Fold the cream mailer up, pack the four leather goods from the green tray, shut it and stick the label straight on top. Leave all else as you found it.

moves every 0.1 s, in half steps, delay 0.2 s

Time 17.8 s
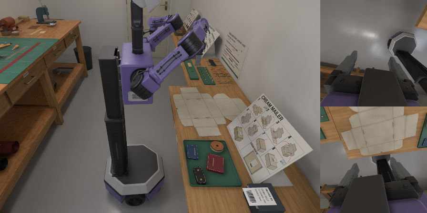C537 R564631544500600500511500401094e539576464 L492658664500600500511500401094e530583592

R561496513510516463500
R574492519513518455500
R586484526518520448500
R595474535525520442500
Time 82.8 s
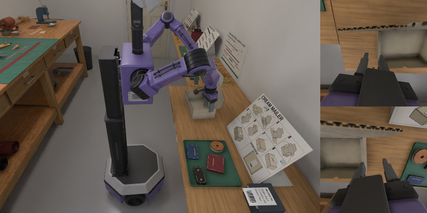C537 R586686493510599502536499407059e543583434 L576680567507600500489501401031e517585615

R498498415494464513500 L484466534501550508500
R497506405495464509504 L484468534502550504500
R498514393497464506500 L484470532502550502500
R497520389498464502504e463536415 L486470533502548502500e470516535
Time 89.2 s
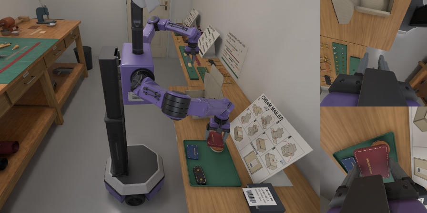C537 R586694438500600499599500490084e524605393 L564656593500600500401500488031e494598638

R508476640502478498500
R506476640502478500500e566470590
R506476640502478500500e562478592
R502478639502480500500e556482593
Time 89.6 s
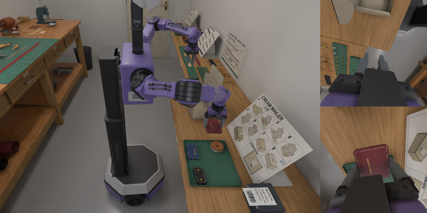C537 R587690460500600500600500502084e535598405 L564656593500600500401500488031e494598638

R498482639502484500500e551484598
R490488640e545486602
R484494639e540490605
R480496639e534494607
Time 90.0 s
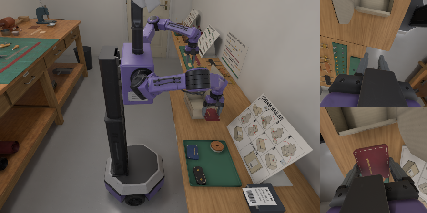C537 R587687479500600500599500512084e545595420 L564656593500600500401500488031e494598638

R478498638e528498608
R478500638e523504611
R478506638e519512613
R481522633e517524615
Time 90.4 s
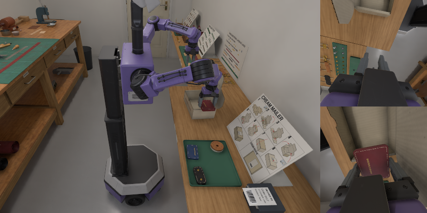C537 R585686501500600500599500515084e551593437 L564656593500600500401500488031e494598638

R481542627e515538614
R482560623e511550614
R485572613e508560610
R490592589e506570591
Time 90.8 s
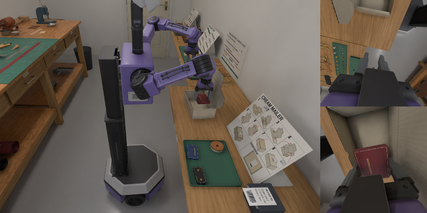C537 R581689526499600500599501515084e554597456 L564656593500600500401500488031e494598638

R493604560e506576573
R499596530e505566545
R501572512e503548525
R504540502
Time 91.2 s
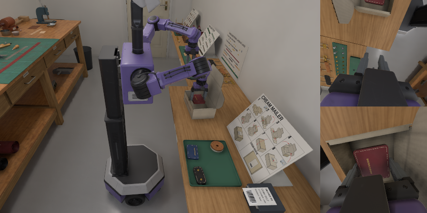C537 R578703541499600500599501515084e555607472 L564656593500600500401500488031e494598638

hold
R502506498
hold
hold
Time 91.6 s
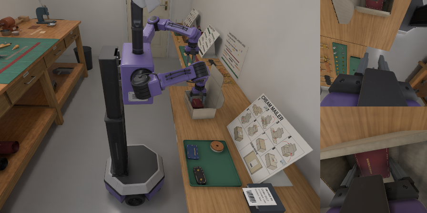C537 R578712543500600501599500515084e556613475 L564656593500600500401500488031e494598638

hold
R500500500500500500510
hold
hold
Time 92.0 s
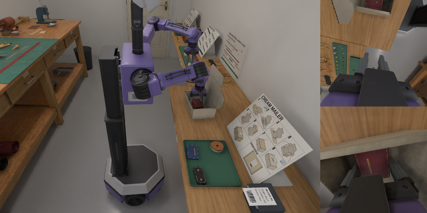C537 R579712543500600501599500515089e556613475 L564656593500600500401500488031e494598638

hold
R501478492
R503438478
R507408453
R511400423e498422415
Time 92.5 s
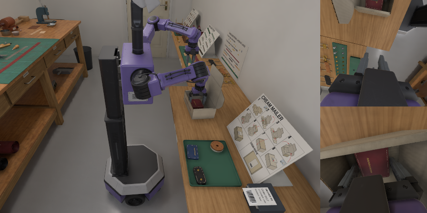C537 R579712543500600500599500515094e556613475 L564656593500600500401500488031e494598638

R514410397e496428395
R516420381e491438384
R519432371498500500496e486448380
R519448365
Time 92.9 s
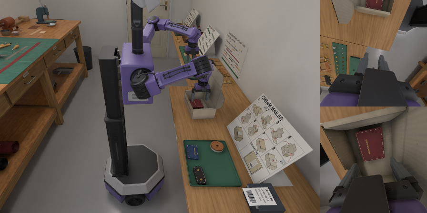C537 R580696531501600501599499515094e555602463 L564656593500600500401500488031e494598638

R520464361498500500495
R518480357
R521490353e469498380
R523498352500502502500
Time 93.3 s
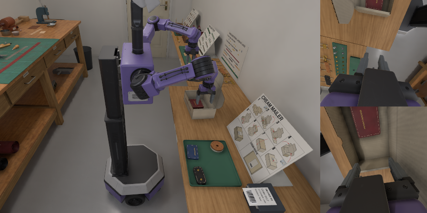C537 R584688510501600501599499515085e553594444 L564656593500600500401500488031e494598638

R523506354500510502500
R520514357500522502500
R518522363498534502500e459516415
R515526371498542502500e460518425
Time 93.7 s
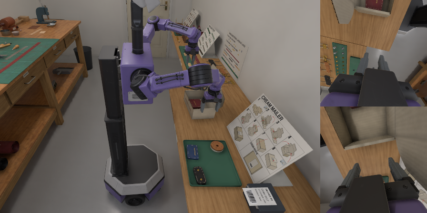C537 R587687490501600501599499514085e547594425 L564656593500600500401500488031e494598638

R514530379498548502500e463520433
R511530383498550500500e463518439 L500500500
R511530385498552500500
R511530387500552500500
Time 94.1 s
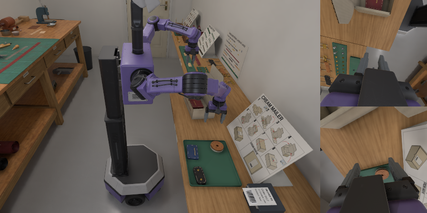C537 R590691466500600501599500490085e541597412 L564656593500600500401500488031e493598638

R511530387500552500500
R513530387500550500500
R511526405498542500500e474520467
R507516438
